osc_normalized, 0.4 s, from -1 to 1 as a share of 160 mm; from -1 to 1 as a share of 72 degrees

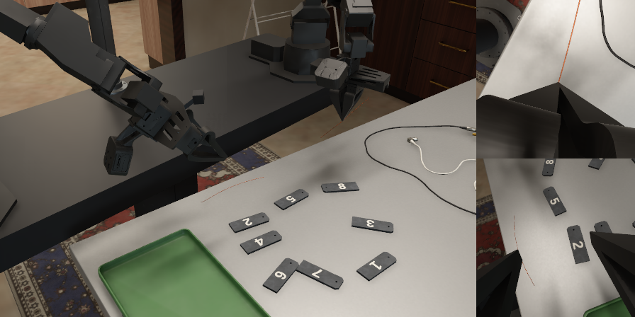R 345 -127 149, 25 64 -73, 95 -31 6, 54. L 368 206 96, 0 -1 -100, 98 19 0, 0. Camera 824 -529 535, -61 58 -54, 69 72 0

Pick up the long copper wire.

[0.000, 0.000, 0.000, 0.000, 0.000, 0.000, -0.64, 0.002, 0.040, -0.221, -0.072, -0.008, -0.158, 1.00]
